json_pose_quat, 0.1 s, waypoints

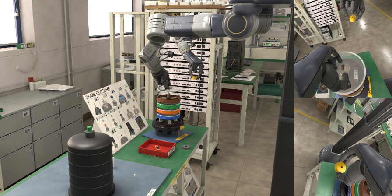R 410 -364 287, 0 0 -100, -95 32 0, 24, tips 15 25 124, 24 64 125, 6 64 125, -10 43 56, -22 42 51. L 478 -144 251, -36 -9 -93, -23 97 0, 19, tips 18 -23 107, 17 -69 108, 7 -44 65, -10 -42 58, -22 -41 53. Base. Camera -111 1341 611, 42 -87 -25, -90 -44 0
{"right": {"position": [0.410, -0.364, 0.287], "rotation": [0.001, 0.583, -0.813, 0.000], "gripper": 0.024, "thumb": [0.015, 0.025, 0.124], "index": [0.024, 0.064, 0.125], "middle": [0.006, 0.064, 0.125], "ring": [-0.010, 0.043, 0.056], "little": [-0.022, 0.042, 0.051]}, "left": {"position": [0.478, -0.144, 0.251], "rotation": [0.189, 0.116, -0.975, 0.022], "gripper": 0.019, "thumb": [0.018, -0.023, 0.107], "index": [0.017, -0.069, 0.108], "middle": [0.007, -0.044, 0.065], "ring": [-0.010, -0.042, 0.058], "little": [-0.022, -0.041, 0.053]}, "base": [0.000, 0.000, 0.000]}

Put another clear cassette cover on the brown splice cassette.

{"right": {"rotation": [0.003, 0.583, -0.813, 0.002], "gripper": 0.009, "thumb": [0.017, 0.042, 0.120], "index": [0.022, 0.053, 0.121], "middle": [0.006, 0.058, 0.123], "ring": [-0.011, 0.043, 0.056], "little": [-0.021, 0.042, 0.051]}, "left": {"position": [0.479, -0.143, 0.246], "rotation": [0.191, 0.104, -0.976, 0.015], "gripper": 0.015, "thumb": [0.018, -0.026, 0.106], "index": [0.018, -0.066, 0.107], "ring": [-0.010, -0.042, 0.057], "little": [-0.021, -0.042, 0.052]}}
